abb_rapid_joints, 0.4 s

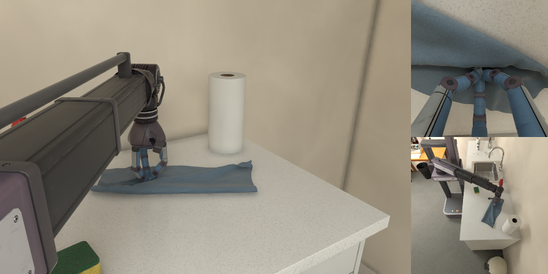R joints -56 188 186 0 -90 -89, 505 677 929, 0 0 -100, -82 57 0, 2, tips 0 -7 148, 10 6 147, -7 4 148. Torso joints 695. Camera 250 -27 1330, 48 80 -37, 86 -51 1
MoveAbsJ [-56.1,188.5,186.5,0.0,-89.8,-89.0], vmax, fine, tool0;
g_MoveTo 1.9;
Set_thumb [0.0,-6.7,147.5];
Set_index [9.7,6.4,147.4];
Set_middle [-7.3,4.5,148.0];
Set_torso [695.1];

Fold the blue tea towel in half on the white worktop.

g_MoveTo 12.5;
Set_thumb [0.0,15.9,135.6];
Set_index [-15.4,-9.4,130.5];
Set_middle [19.5,-11.1,129.2];
